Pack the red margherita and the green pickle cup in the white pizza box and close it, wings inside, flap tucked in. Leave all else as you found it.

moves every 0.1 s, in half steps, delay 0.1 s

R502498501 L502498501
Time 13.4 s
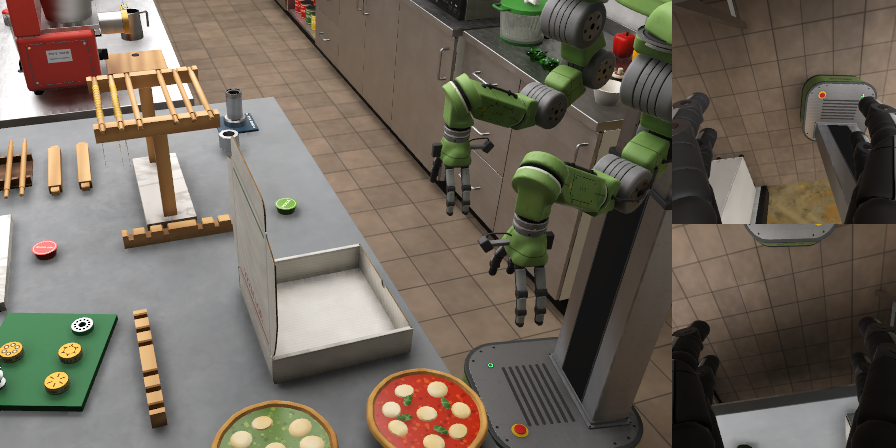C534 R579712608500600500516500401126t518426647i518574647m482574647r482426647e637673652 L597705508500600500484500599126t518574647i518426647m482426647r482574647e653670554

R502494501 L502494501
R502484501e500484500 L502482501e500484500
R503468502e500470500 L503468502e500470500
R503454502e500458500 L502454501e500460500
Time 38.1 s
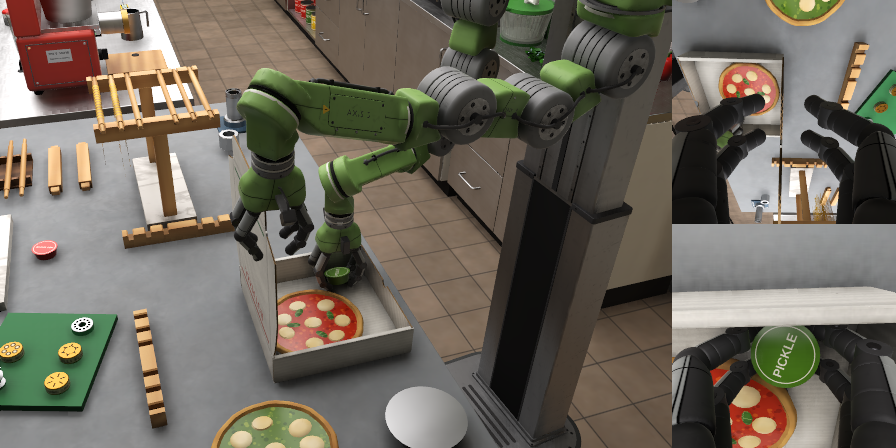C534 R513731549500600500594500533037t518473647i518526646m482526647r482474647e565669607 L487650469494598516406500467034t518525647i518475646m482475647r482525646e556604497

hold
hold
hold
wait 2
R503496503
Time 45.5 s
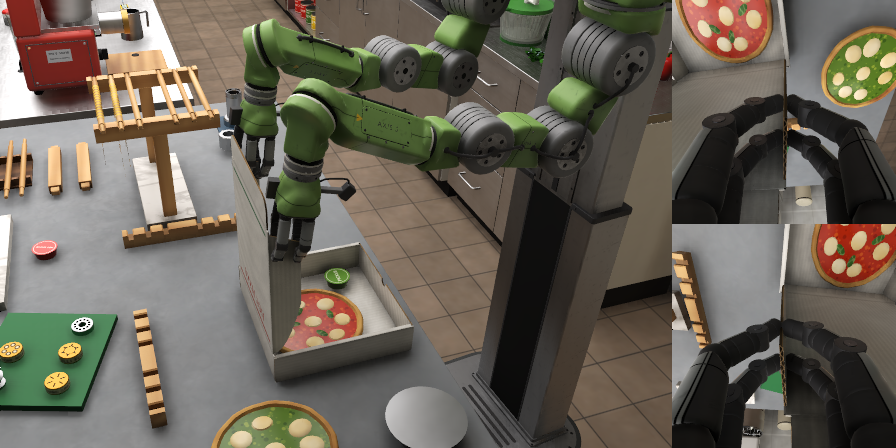C534 R469664544484598493541501409000t518492646i518505645m482507646r482493646e538625594 L491664481483599496524500403000t519507647i518494646m482495646r482508646e569625513

R532504492493538511500 L520504528494462512500
R551510503491522520500e522514502 L538510531493476521500m500521488e556568532
R566516512487508528500 L555518533488490527500
R575526520485502535500t500519490i500481490m500480488r500524487 L566526534484496531500
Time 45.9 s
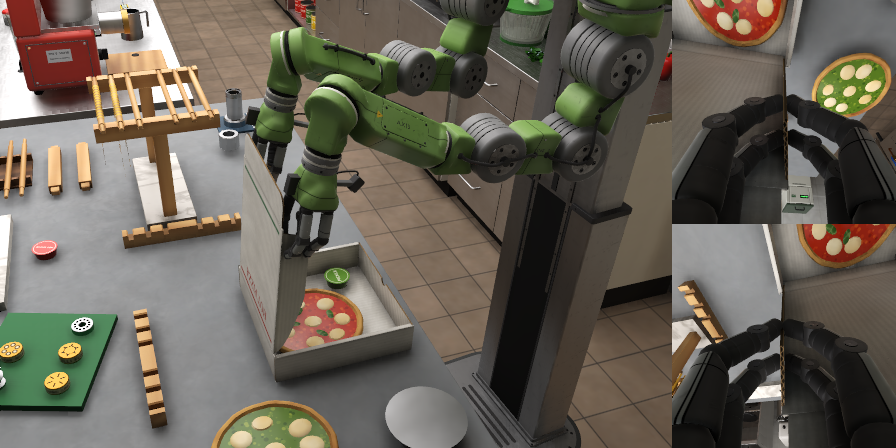C534 R476665544472596494518499402000t518493646i518506645m482505646r482492646e546628596 L497665486474595486548500412000t519507646i518494646m482496646r482509646e577633519

R577532520486500537500 L570534533483498534500
R575540520487498538500e558540538 L570542533483498537500e627598550
R573548518486498540500 L567550533482498538500
R573558518482496545500 L566560532480498539500
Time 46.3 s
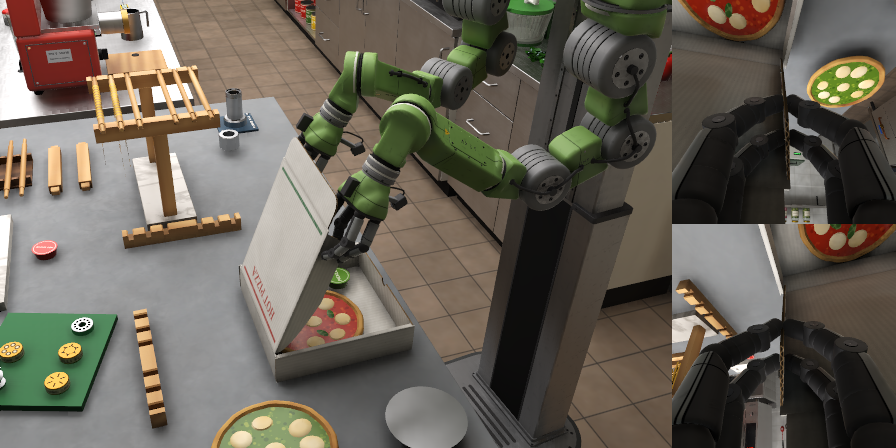C534 R491672549446583486517495402000t519493646i518506645m482505646r482492646e569643611 L512671491451583473550502414000t518507646i518494646m482496646r482509647e603654530

R572566519485496545500 L565568530480496539500
R565570517485498542500 L560572527480496539500m500519489
R557574513485498542500 L552576523480496539500
R550578511487498544500 L546580519480494539500
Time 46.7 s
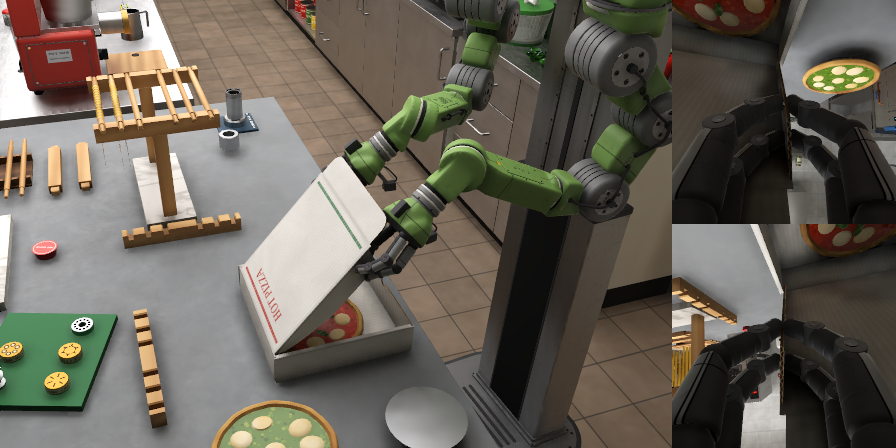C534 R505685555423559478520489403000t519493646i518506645m482505646r482492646e587654634 L525684496430560460552505415000t518507646i518494646m482496646r482509647e636666541

R546580509485496542500 L541582516483492539500
R537570504486496537500 L532574515486496534500r500474486
R524550501491496527500 L520556515489498524500
R516530497495496517500m500481489 L510534510493498513500
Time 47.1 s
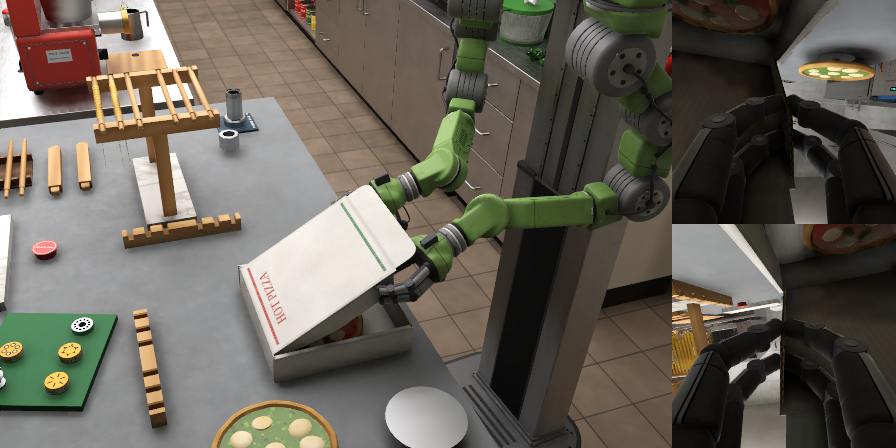C534 R513700557410533473524486404000t519493646i518506645m482505646r482492646e588662647 L533699499419534452554509416000t518507647i518494646m482496646r482509647e658669545

Re497542505 L502516506i500522488r500476487
L499506506
R502498493
Ri500481490m500482490r500526486
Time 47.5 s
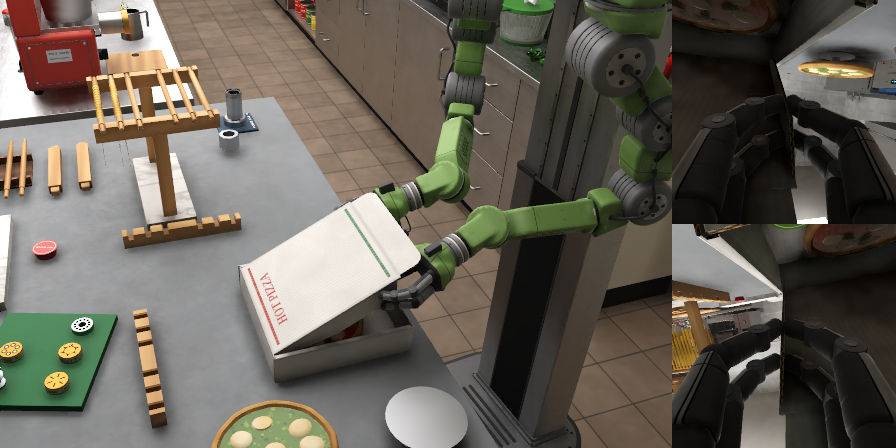C534 R513702558408528471525486404000t519493646i518506645m482505645r482491647e588664648 L534701500418530451554509416000t518507647i518494646m482497646r482510647e660670544

R502498493501498502500t500510495i500489495m500490495r500515493
R502498496504498502500t500501500i500499500m500499500r500502500 L500502503499502498500
R500496500507496502500t500499500i500501500m500501500r500499500 L502502499495502497500
R498496504510492502500t500499500i500501500m500502500r500499500 L503502498491504495500t500480489m500518490r500473485
R495498507512490503500t500499499i500502500m500502500r500499499 L505502496488504494500
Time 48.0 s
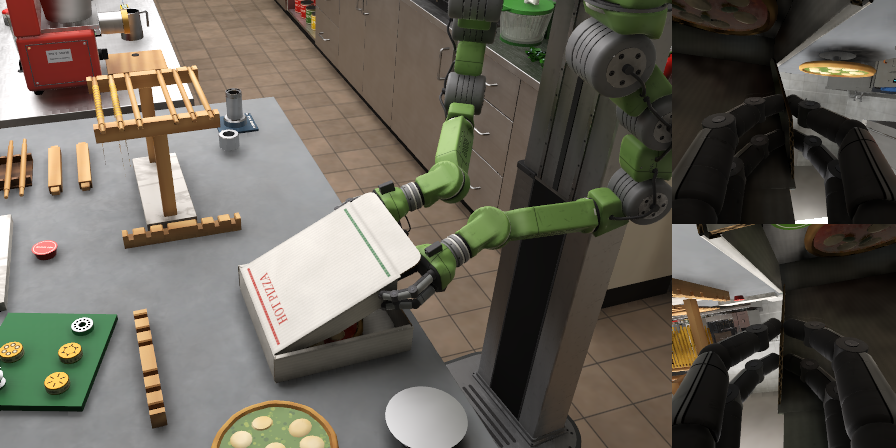C534 R514702558408528471526488404000t519491647i518507646m482505646r482489647e588664648 L534701499418529451553507416000t518507647i518494646m482496646r482509647e660670545

R496498508514492504500t500499499i500503500m500503500r500499499 L506502495487504493500
R503494510511492504500t500494498i500509500m500509500r500493499 L506502495488504494500m500521488r500475486
R511492514508494504500t500490499i500512501m500513501r500490500e503500523 L506502495492502496500
R528490516507496502500t500490499r500492500e495504529 L505500496495502497500
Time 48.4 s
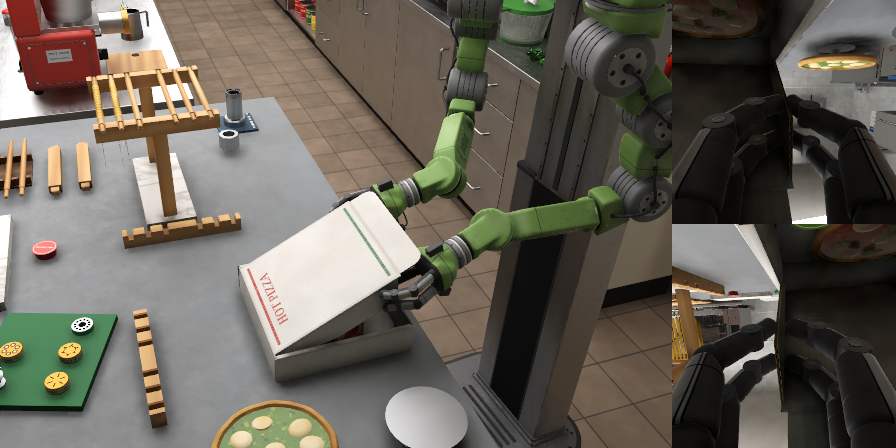C534 R513701560410528468533497406008t519486647i518510646m482509646r482487646e590662651 L535701498417528451550498413000t518507647i518494646m482494646r482507646e661669546

R550486521t500495500e481504541 Lr500477487e500496503
R563480524511498504500m500504500e467504542 Le498494501
R566480524525492508500t500502501m500502500e455504536 Le500496500
R562480520538488513500i500501500
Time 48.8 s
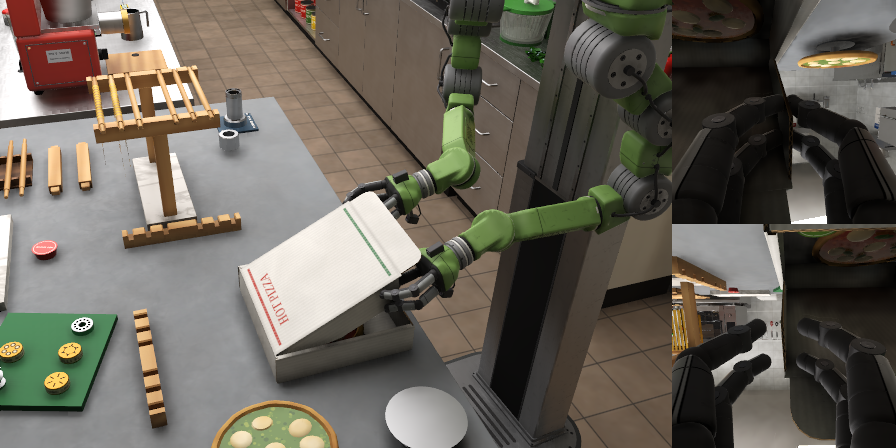C534 R523698564410529467535503407026t519478646i518520647m482520647r482479646e586663659 L535701498417528452549495413000t518507647i518494646m482494646r482507646e661669547

R554478513551484518500
R546478507557482521500
R540482502559482522500
R532482495557482521500
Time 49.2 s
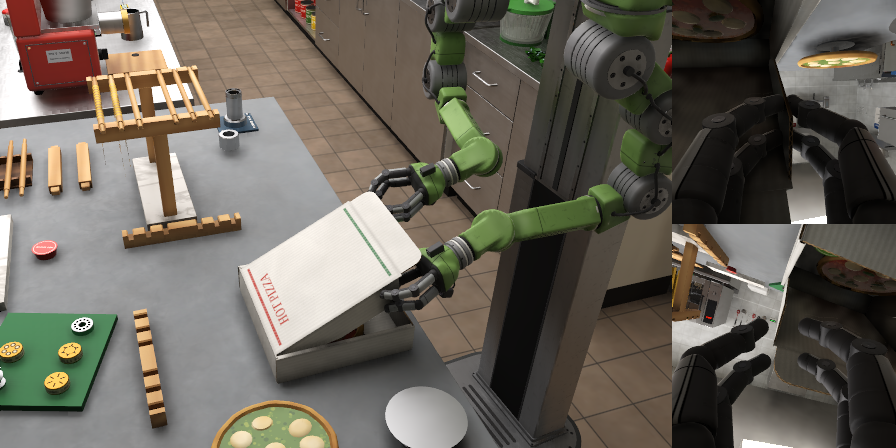C534 R535693567411529466543539419025t519479647i518521647m482521647r482479646e576661662 L536701498417528452549495413000t518507647i518494646m482494646r482507646e661668547

R525480490559482519500
R517478483559480519500
R510478477560480521500
R506478472559480522500
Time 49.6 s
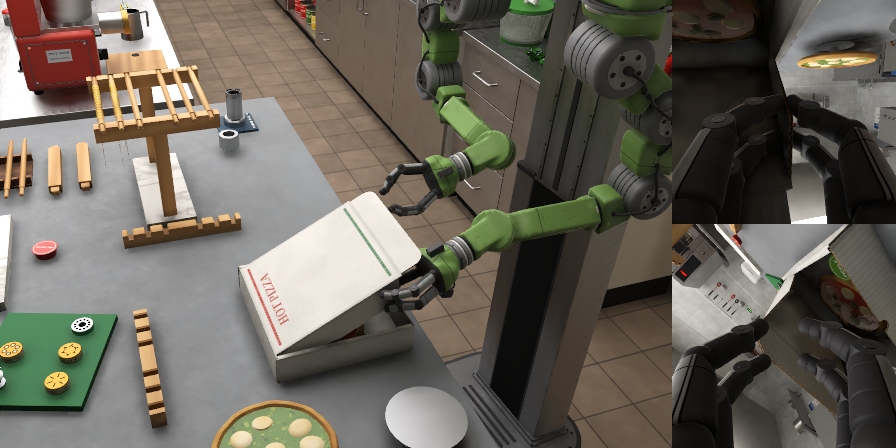C534 R541689565411531466544576452025t519479647i518521647m482521647r482479646e573660659 L536701498417528452549495413000t518507647i518494646m482494646r482507646e661669547

R504478466557482521500
R497478464553484519500
R488480463545484515500
R481488467532488511500
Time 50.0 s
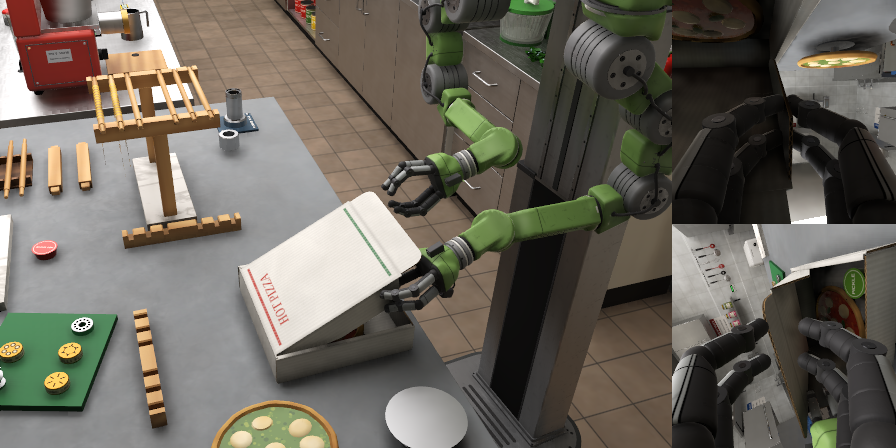C534 R541684559411531468535594495025t519479647i518521647m482521647r482479646e576660652 L536701498417528452549495413000t518507647i518494646m482494646r482507646e661669547

R473500476515494506500
R470508485
R478508492
R486504496
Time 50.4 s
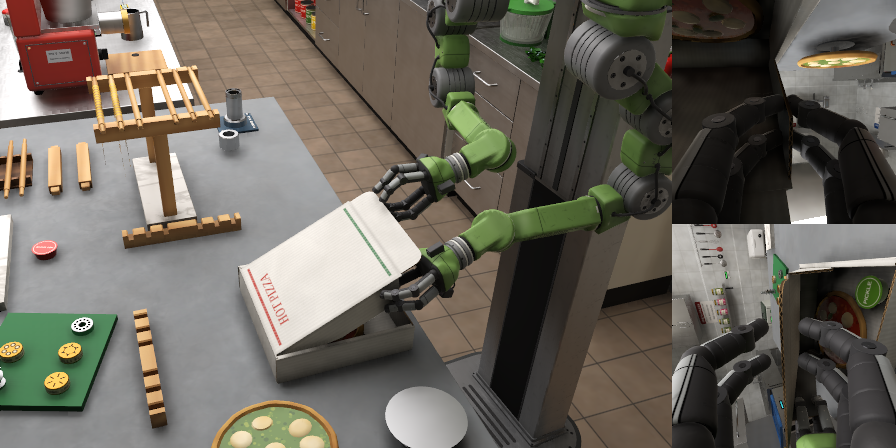C534 R535684553411531468530595510025t519479647i518521647m482521647r482479646e580661649 L536701498417528452549495413000t518507647i518494646m482494646r482507646e661669547

R496502498500500500500
R500500500
hold
hold
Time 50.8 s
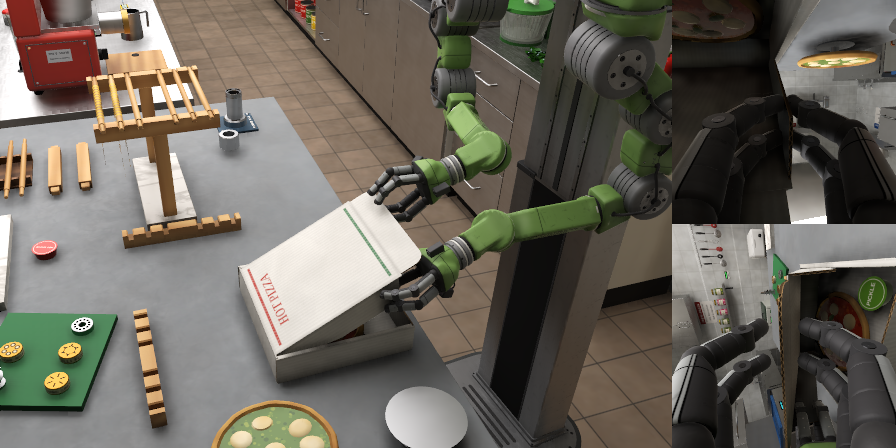C534 R534685552411531468530595511025t519479647i518521647m482521647r482479646e580661649 L536701498417528452549495413000t518507647i518494646m482494646r482507646e661669547

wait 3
R500500497
hold
Li500522489r500478488
hold
Rt500503500i500498500m500498500r500502500 Lt500483491i500518491m500518491r500482491
Rt500506500i500495500m500495500r500505500 Lt500493497i500507497m500507497r500493497
R497500500498498504500t500506500i500495500 L501500502501498502500t500501500i500500499m500499500r500501500
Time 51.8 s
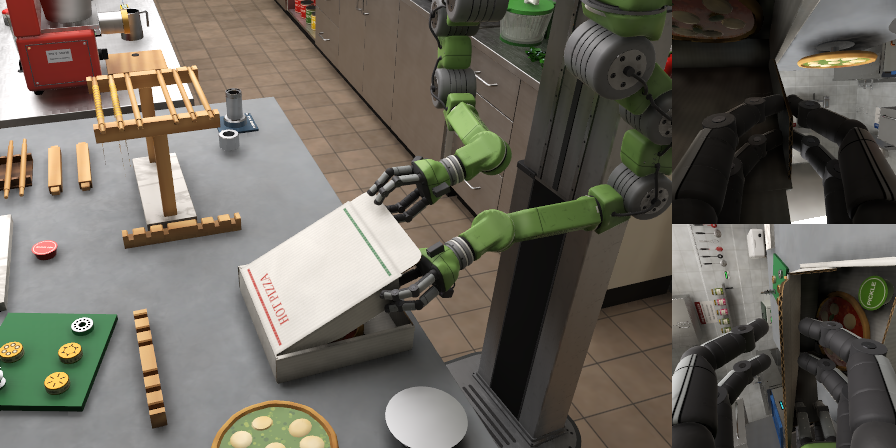C534 R534685552411531468530595510025t519480647i518521647m482521647r482479646e580661649 L536701498417528452549495413000t518507647i518494646m482494646r482507646e661668547

R497500500496498508500t500506500i500495500m500495500r500505500e499514506 Lt500501500i500499500r500501500e502500496
R500502500496498511500t500506500i500495500m500495500r500505500 L500500500500498500500t500501500i500498500m500499500r500502500
R501502502497498512500t500506500i500495500m500495500r500505500 L501500502500498500500t500501499i500497500m500498499r500502499
R498502501497498512500t500506500i500495500m500495500r500505500e498514504 Lt500504499i500495500m500495500r500505500e500500497
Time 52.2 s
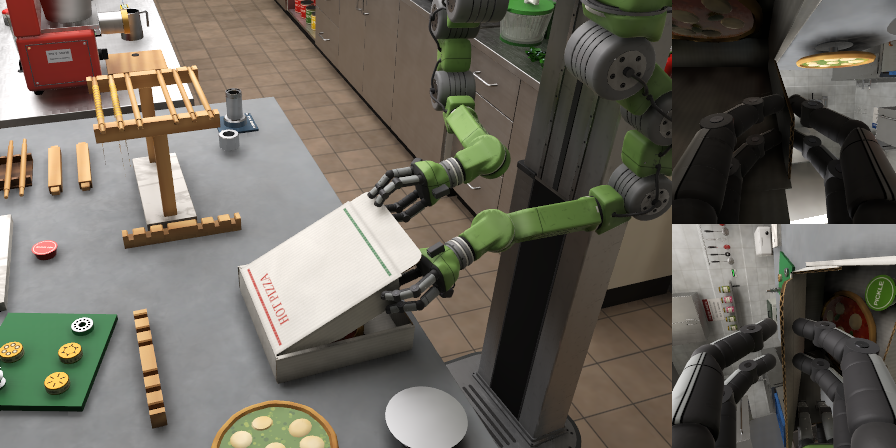C534 R533685552410526466525597509011t519488647i518515647m482515647r482485647e580663649 L536701498418528451550495414002t518510647i518492646m482491647r482509647e661669546

R498502501494498512500t500506500i500495500m500495500r500505500 L508498504500498500500t500511499i500489500m500489500r500510500
R500502500494500512500i500495500m500495500r500505500 L516494507t500511499i500489500m500489500r500510500
R502502499494500512500t500501499i500494500m500495500r500505500 L534488514t500507500
R500502500494500512500i500499500m500499500r500505500 L551484518500498500500r500504500
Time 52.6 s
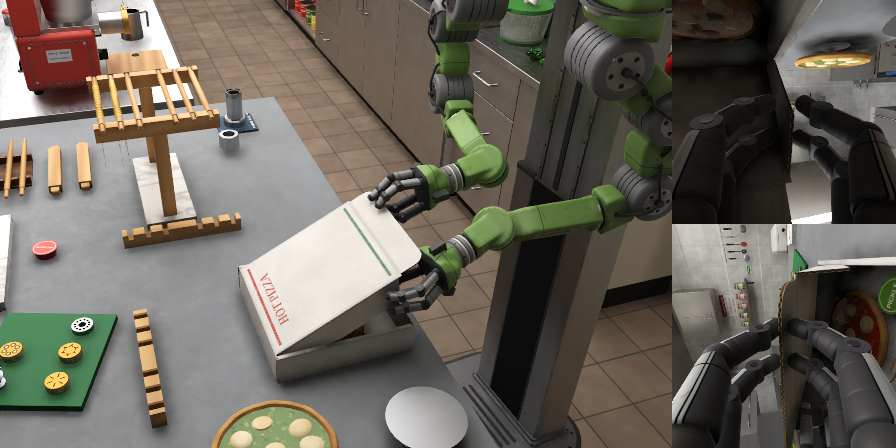C534 R533685552408516464515599506001t519493648i518510647m482510647r482491647e580666650 L538701499418528450551495414020t518519646i518483646m482483647r482517647e663668546

R500502500494500512500t500513494i500485493m500485493r500513494 L563484508500490500500
R500502500497500512500t500525487i500471482m500471482r500529482 L569486491500482500500
R501502502497500512500t500533478i500459469m500459469r500540469 L571490464500468500500
R501502502494500512500r500538470 L569494442500456500500
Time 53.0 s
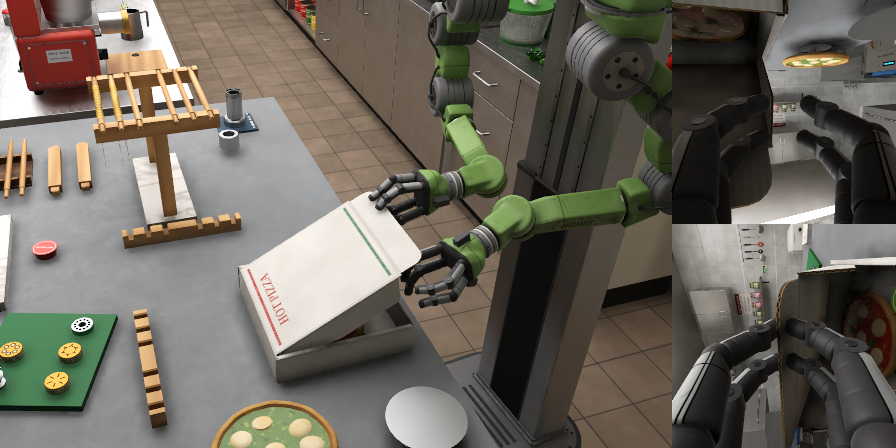C534 R533685552407507464506600503000t519494647i518508647m482508646r482493646e580667649 L551698500422529444557495418026t518521646i518479646m482479646r482521646e674662543

R501504502494500512500m500461471r500538471 L553488435505454496500
R503504500494498512500t500531479i500461471 L531480437514454492500
R500504500494498512500 L495462445527458483500
R500504500494500512500 L459446456540466476500
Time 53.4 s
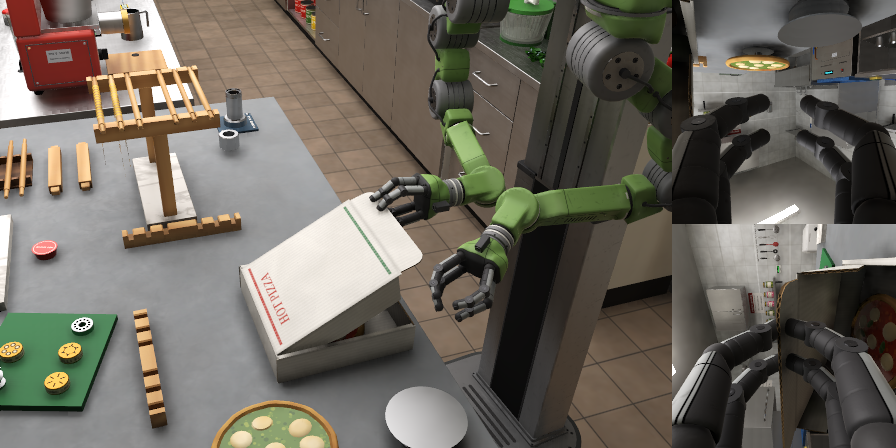C534 R533686552407497464497600499000t519495647i518507646m482507646r482494646e579669648 L563695487444534424580497440026t518521646i518479646m482479646r482521646e673662544

R500504500496500511500 L432442470546478474500
R500504500496500511500 L418446484543488473500
R500504500494500512500 L408458504532500477500
R500504500494498512500 L399476524523512481500
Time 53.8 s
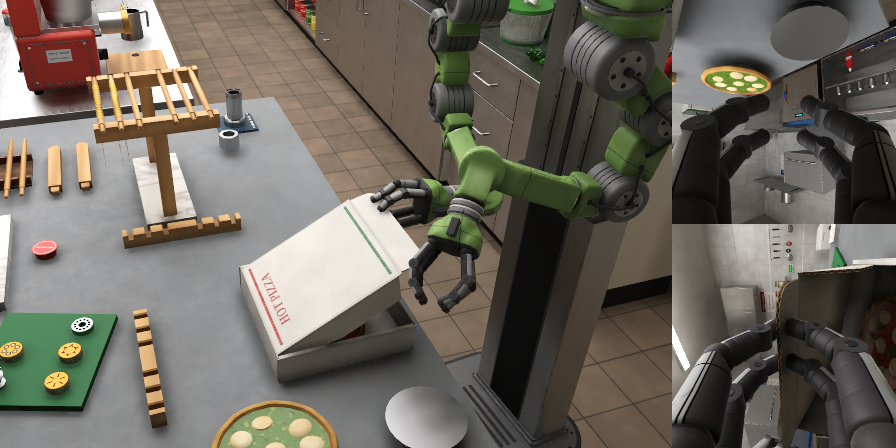C534 R534686552407489464490599497000t519495647i518507646m482507646r482494646e580670647 L551685480467564431589497454026t518521646i518479646m482479646r482521646e642669543

R501506502493498513500 L393498539517520486500
R501506502494500515500 L391512546514524489500
R501506502494500515500 L392520548512526490500
R501506502493500513500 L394526547514526492500
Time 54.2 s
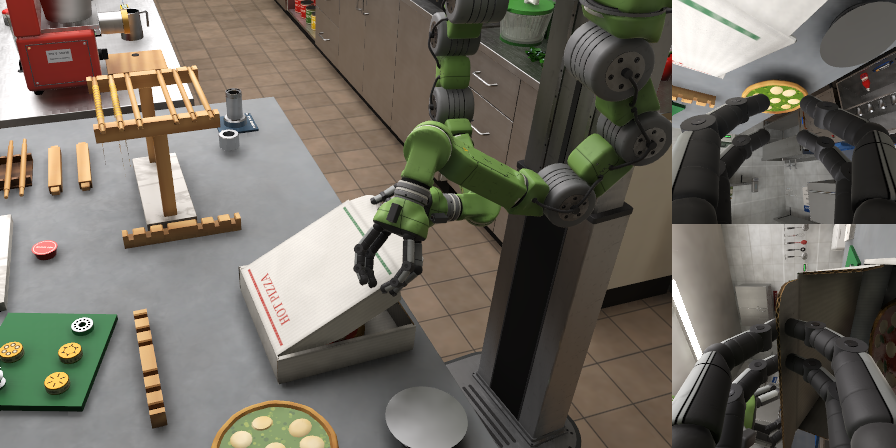C534 R534687552409480464481598493000t519494647i518507646m482507646r482494646e580672645 L528683488468577445582493443026t518521646i518479646m482479646r482521646e617667536

R501506502493500513500 L397534547512526493500
R501506502496500514500 L397538547511526491500
R502506503496500514500 L398542546511526491500
R502506503493500513500 L398542546512526493500
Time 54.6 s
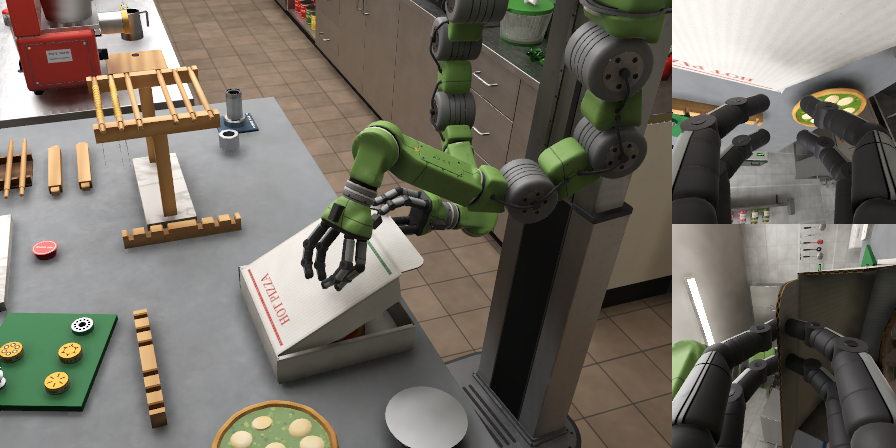C534 R534689552411470465472596490000t519494647i518507646m482507646r482494646e581674643 L504690498465584458569493428026t518521646i518479646m482479646r482521646e598663534

R501506502493500513500 L397544547512526493500
R501506502494500515500 L392544548512526493500
R501506502494500515500 L392544548512526493500
R501506502493500513500 L397542544512526493500
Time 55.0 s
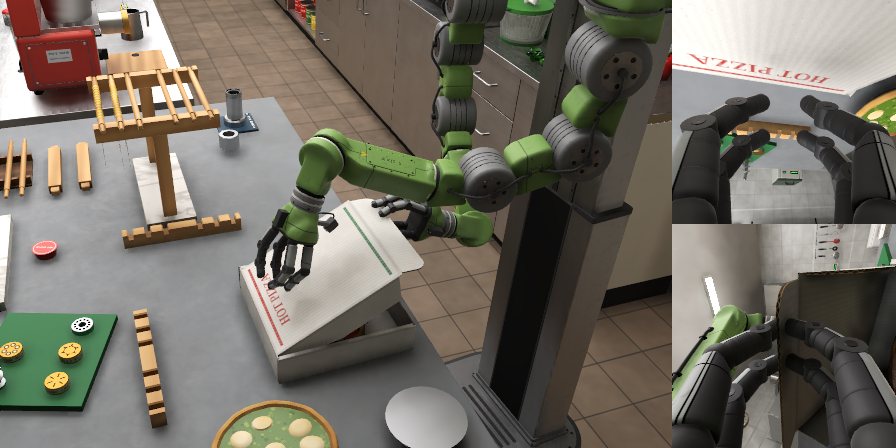C534 R534690552414461466464592486000t519494647i518507646m482507646r482494646e582676640 L480700509465590473554496416026t518521646i518479646m482479646r482521646e578656533

R503504500493500513500m500462472r500538470 L413544539511522494500
R502504499496500514500 L431548532507518497500
R502506499496500514500 L461556521504512499500
R503506500493500513500 L489560512503506500500
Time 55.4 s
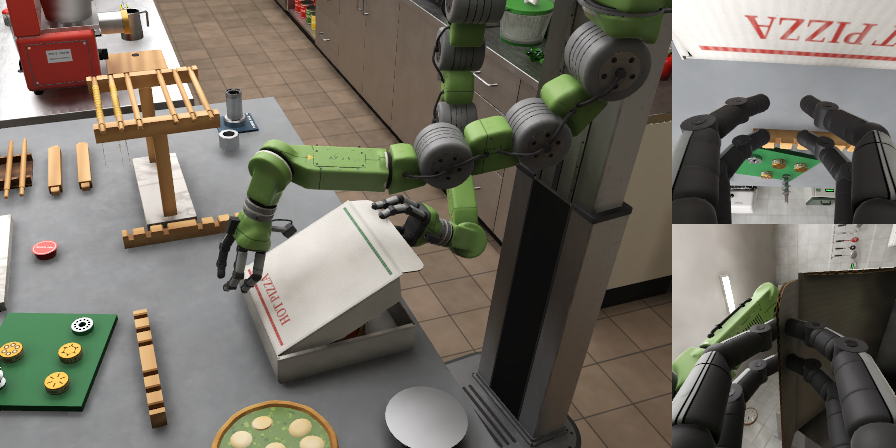C534 R534691552418452468455588483000t519495647i518507646m482507646r482494646e583678636 L460709518467593485539499408026t518521646i518479646m482479646r482521646e558643533

R503506500493500513500 L507554505
R502506499496500514500 L515536503
R499508498496500511500 L515520503
R496510498496500508500 L512506503
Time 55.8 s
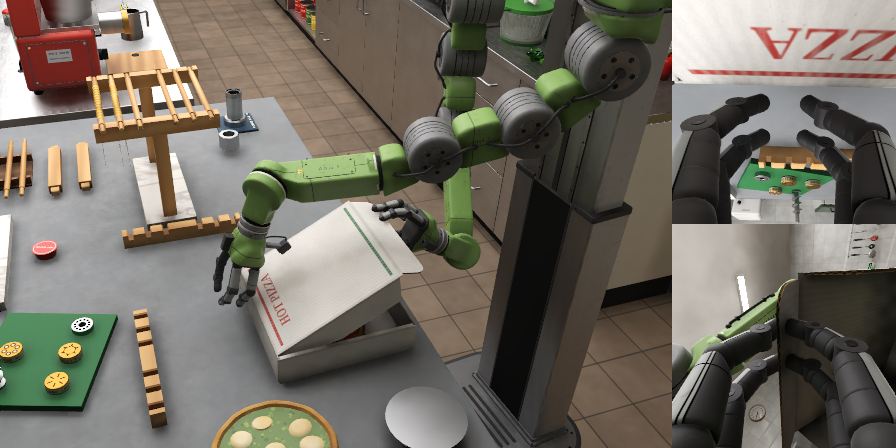C534 R534693552423444470448583480000t519495647i518507646m482507646r482494646e583680631 L459720520467594488536500407026t518521646i518479646m482479646r482521646e555643533

R492512496
R491514495
R489516496m500462473
R488518497500500497500
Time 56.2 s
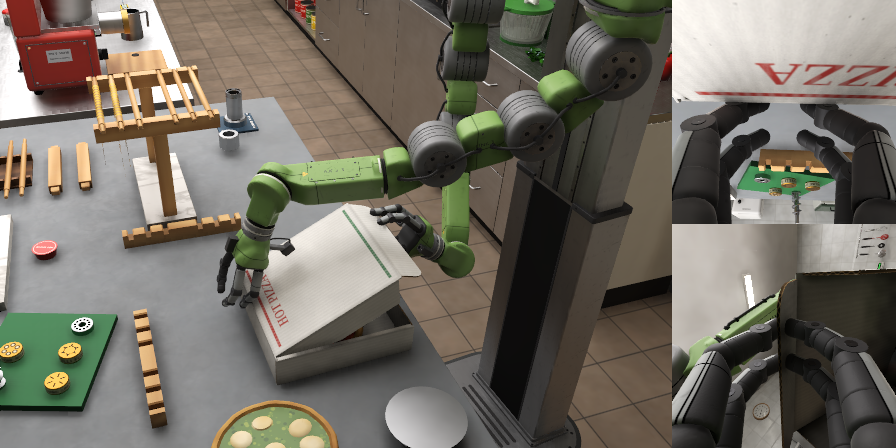C534 R532695552425441471445581479000t519495647i518507646m482507645r482494646e583681627 L460721520466593487537501407026t518521646i518479646m482479646r482521646e556644533

R488516494502500493500 Li500499500
R488514494504500492500e500498497 Lt500499500e504518502
R489510496502500493500
R490508498502500493500t499529481i500460470r500536473
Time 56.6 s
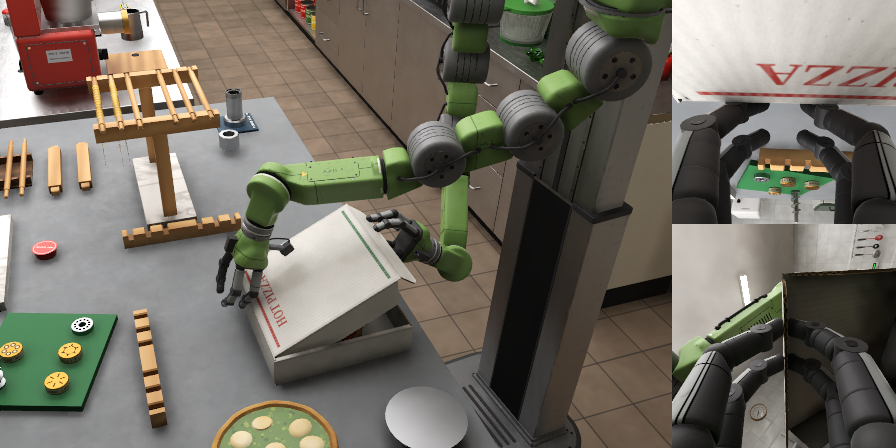C534 R531698551423443470447582480000t519496646i518508646m482507646r482495645e583681625 L460720520466593487537501407026t518521646i518479646m482479646r482521646e556646533

hold
L507504502
Ri500459469m500460471r500535474
Lt501500500
Rt500524486i500465477m500466479r500529481
R497504500504498489500t500509495i500485493m500486493r500512494
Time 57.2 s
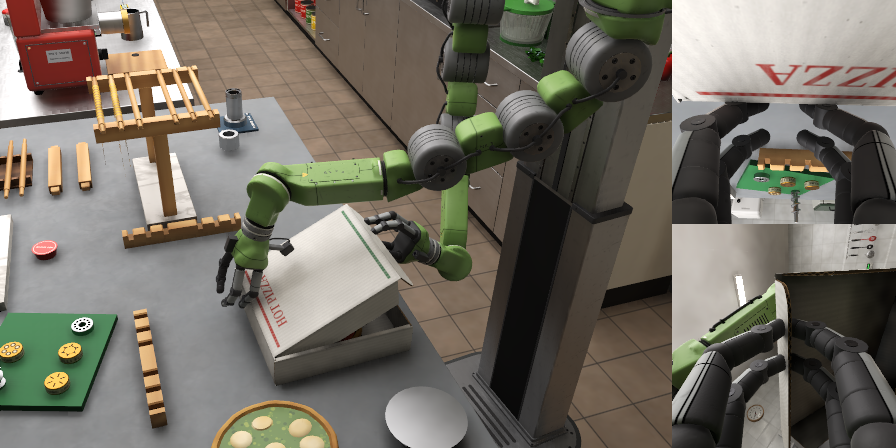C534 R530699551422445470449583480000t518496646i518508647m482508646r482496644e583681625 L460720520466593487537501407026t518521646i518479646m482479646r482521646e557646533

R497508500507498479500t500499500i500501500m500501500r500500501
R496512501512498467500t500499500r500499500 Li500499500
R497516503517498458500t500499500i500502500m500501500r500499500 Li500499501
R500520503519498454500t500499499i500501499m500501499r500499499
